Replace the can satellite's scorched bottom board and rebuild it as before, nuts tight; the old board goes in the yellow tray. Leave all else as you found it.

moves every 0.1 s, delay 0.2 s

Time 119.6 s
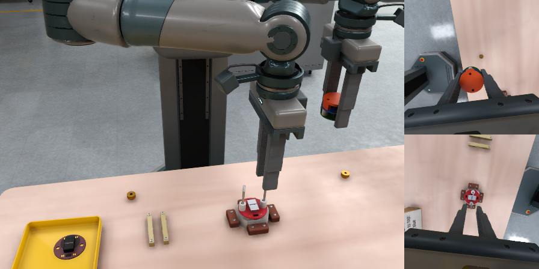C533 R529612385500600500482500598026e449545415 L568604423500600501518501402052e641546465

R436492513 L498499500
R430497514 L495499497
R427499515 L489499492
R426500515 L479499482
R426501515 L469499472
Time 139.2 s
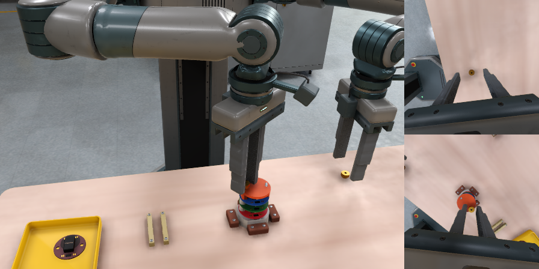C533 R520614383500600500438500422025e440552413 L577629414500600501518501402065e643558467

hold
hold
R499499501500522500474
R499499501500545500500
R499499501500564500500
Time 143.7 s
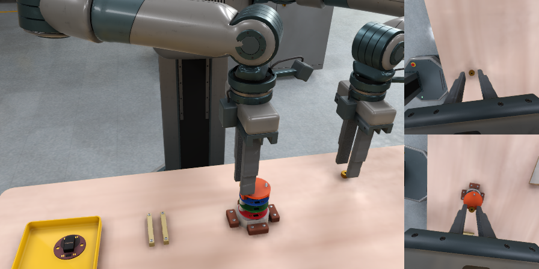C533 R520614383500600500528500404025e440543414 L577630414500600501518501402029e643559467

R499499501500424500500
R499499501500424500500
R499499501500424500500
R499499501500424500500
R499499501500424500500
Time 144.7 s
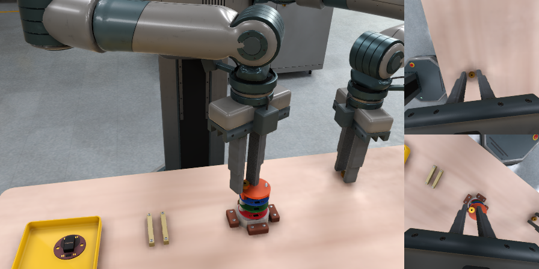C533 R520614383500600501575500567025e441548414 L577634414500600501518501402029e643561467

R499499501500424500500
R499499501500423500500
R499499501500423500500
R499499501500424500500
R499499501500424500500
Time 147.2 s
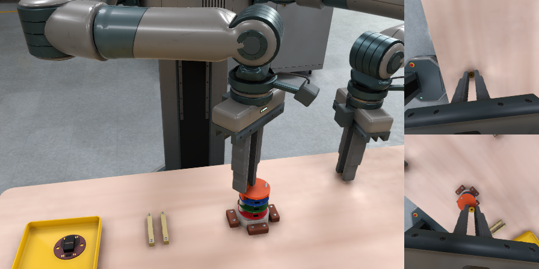C533 R520615383500600500427500431016e440552413 L577634414500600501518501402016e643561467

R499499501499576500500
R499499501499576500500
R498499501499576500500
R498499500500576500500
R498499500500576500500
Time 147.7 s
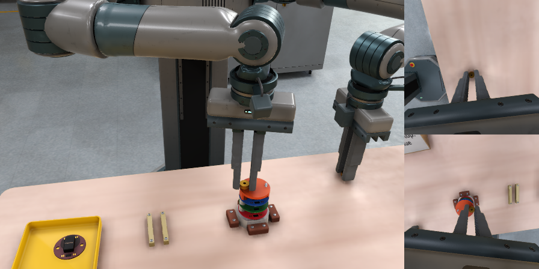C533 R520615383500600500403500524016e441551413 L577634414500600501518501402016e643561467

R498499501500577500500
R498499501499577500500
R498499501499577501500e502495501
R498499501500576501500
R498499501500576501500
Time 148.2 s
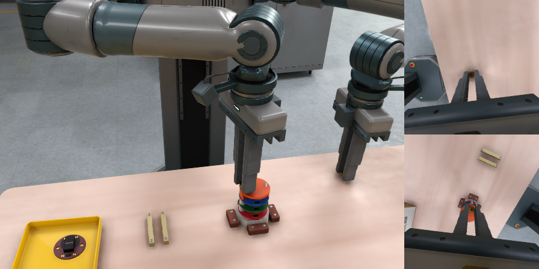C533 R520615383500600500470500595015e440550413 L577634414500600501518501402016e643561467

R498499501500576500500
R498499501500576500500
R498499501500576500500
R498499501500576501500
R498499502500577501500
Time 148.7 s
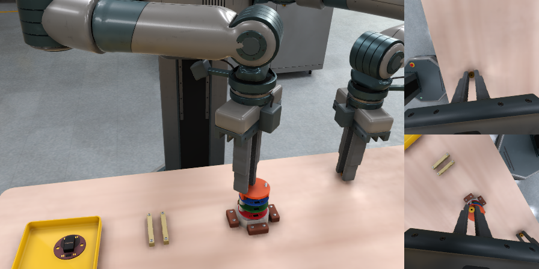C533 R520615383501600500565499576015e440549414 L577634414500600501518501402016e643561466

R498499502500577501500
R498499502500577500500
R498499501500576500500e502493501
R499499501501576500500
R499499501501576500500
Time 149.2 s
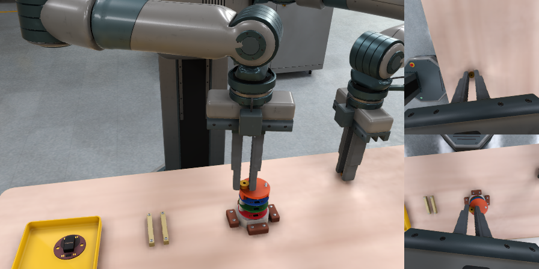C533 R520615383501600500599499484015e440547414 L577634414500600501518501402016e643561467

R499499501501576501500
R499499501500576500500
R499499501500573500500
R499499501500554500500
R499499501500532500500
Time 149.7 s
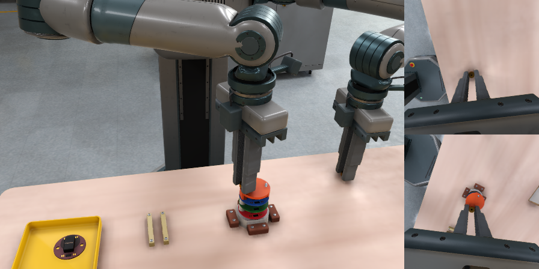C533 R520615383500600500538500408015e440544414 L577634414500600501518501402016e643561467

hold
hold
hold
hold
R499499501500477500510
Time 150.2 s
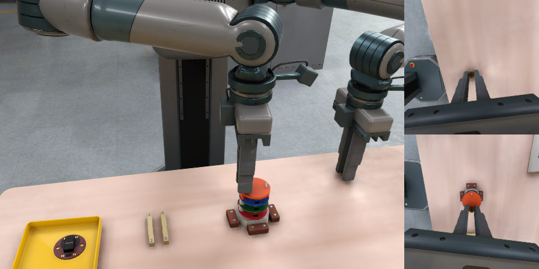C533 R520615383500600500502500400015e440543414 L577634414500600501518501402016e643561467

R499499501500455500500
R499499501500436500500
R499499501500428500500
R499499501500425500500
R499499501500424500500
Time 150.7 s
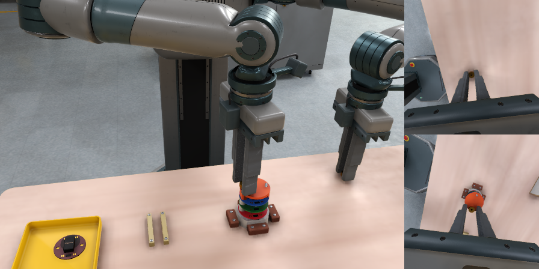C533 R520615383500600500545500411025e440544414 L577634414500600501518501402016e643561467

R499499501500424500500
R499499501500424500500
R499499501500424500500
R499499501500423500500
R499499501500423500500
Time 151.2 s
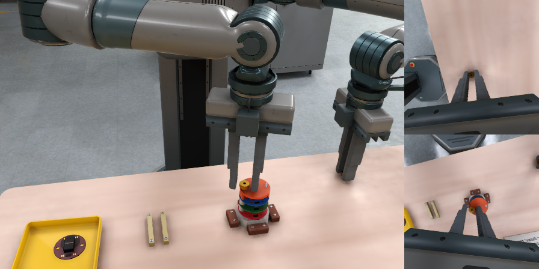C533 R520615383500600500600500491025e440546414 L577634414500600501518501402016e643561467

R499499501500423500500
R499499501500424499500
R499499501500424499500
R499499501500424500500
R499499501500424500500
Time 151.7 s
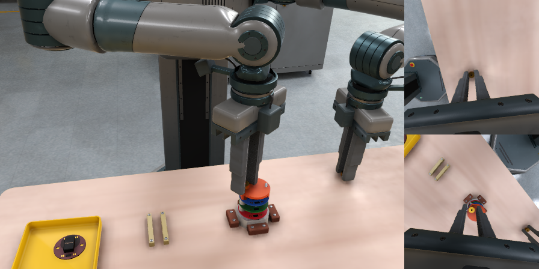C533 R520615383500600500560500580025e441548414 L577634414500600501518501402016e643561467

R499499501500424500500
R499499501500424500500
R499499501500424500500
R499499501500423500500
R499499501500423500500
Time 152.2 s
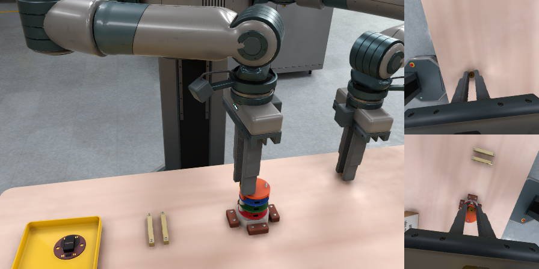C533 R520615383500600500463500593025e441550414 L577634414500600501518501402016e643561467

R499499501500424500500
R499499501500424500500
R499499501500424500500
R499499501500424500500
R499499501500424500500
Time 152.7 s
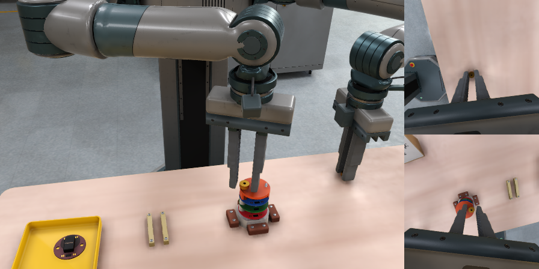C533 R520615383500600500401500517025e440551413 L577634414500600501518501402016e643561467

R499499501500424500500
R499499501500427500500
R499499501500446500500
R499499501500468500500
hold
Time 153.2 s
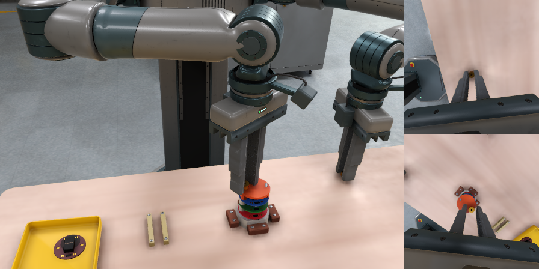C533 R520615383500600500432500426025e440552413 L577634414500600501518501402016e643561467

hold
hold
hold
R499499501500523500474
R499499501500545500500
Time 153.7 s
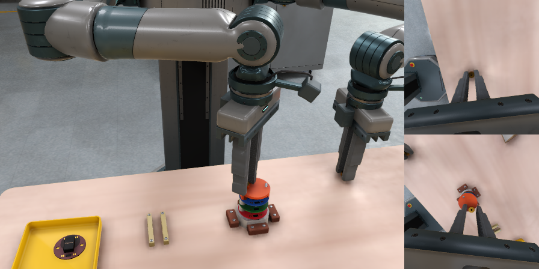C533 R520615383500600500448500415025e440553413 L577634414500600501518501402016e643561467

R499499501500564500500
R499499501499572500500
R499499501499575500500e502497500
R498499501500576500500
R498499500500576500500
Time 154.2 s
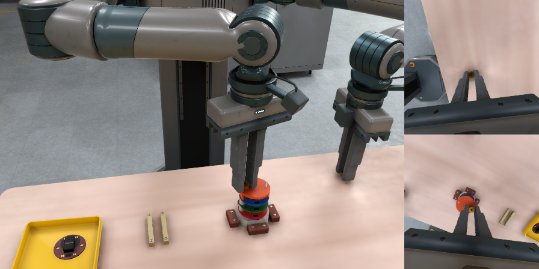C533 R520615383500600500407500464015e441552413 L577634414500600501518501402016e643561467

R498499501500576500500
R498499501500576500500
R498499501500577500500
R498499501500577500500
R498499501500577501500e503495501
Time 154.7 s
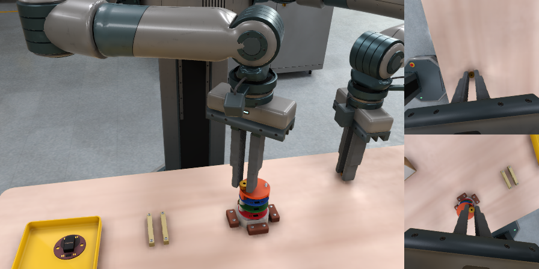C533 R520615383500600500420500560015e440551413 L577634414500600501518501402016e643561467

R498499501500576501500
R498499501500576501500
R498499501500576501500
R498499501500576501500
R498499501500576501500
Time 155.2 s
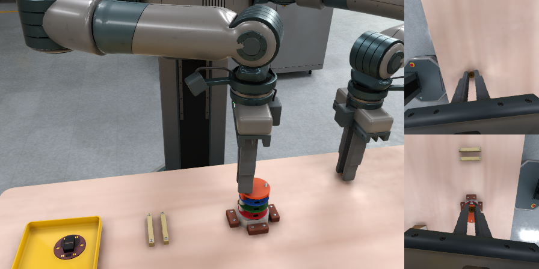C533 R520615383500600500510500600015e440549414 L577634414500600501518501402016e643561467

R498499501500576501500
R498499501500577500500
R498499501500577500500
R498499501500577500500
R499499501500576501500
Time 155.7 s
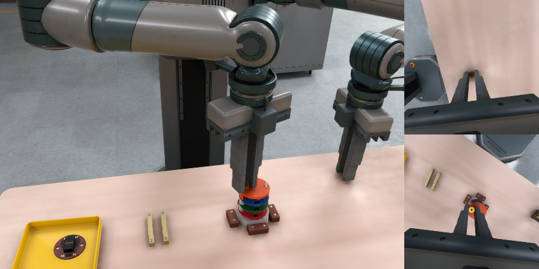C533 R520615383500600500590499544015e440548414 L577634414500600501518501402016e643561467

R499499501500576501500
R499499501500576501500
R499499501500576500500
R499499501500574500500
R499499501500562500500
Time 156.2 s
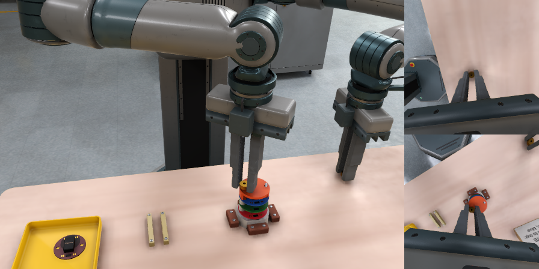C533 R520615383500600500585500447015e440546414 L577634414500600501518501402016e643561467

R499499501500491500500
hold
hold
hold
hold
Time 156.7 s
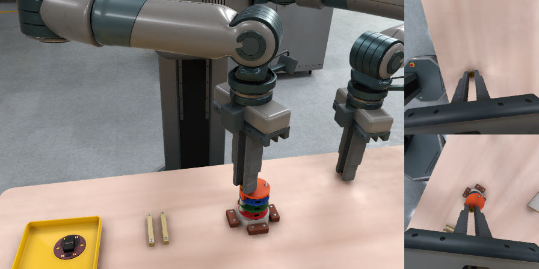C533 R520615382501600500561500421015e440545414 L577634414500600501518501402016e643561467

R498499502500513500500
R498499502500532500500
R498499501500546500500
R498499501500550500500
R499499501500539500500
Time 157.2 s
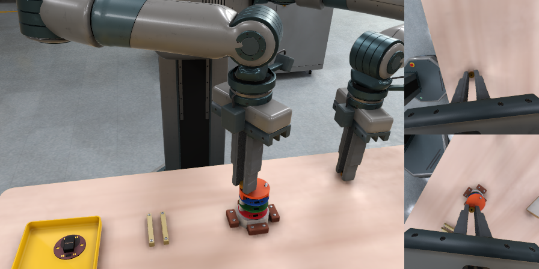C533 R520615383500600500556500417015e440545414 L577634414500600501518501402016e643561467

hold
R499499501
hold
hold
hold
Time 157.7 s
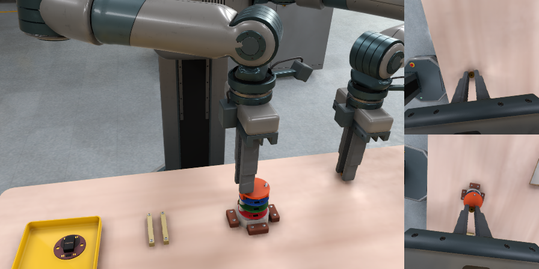C533 R520615383500600500520500402015e440544414 L577634414500600501518501402016e643561467

R499499501500501500514 L499493501
R499498501 L499484501
R499494501 L498469500500498500500
R498487501 L497455499500496500500
R497475501500499500500 L491443496500487500500
